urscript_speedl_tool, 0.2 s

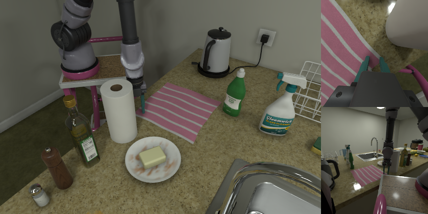R -101 667 741, 3 99 -13, -98 0 -22, 30. Camera 683, 0 66 76, 100 0 0

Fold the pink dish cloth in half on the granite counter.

speedl(in_tool([0.000, 0.005, 0.008, 0.00, 0.00, 0.00]), a=5)
rq_move(160)
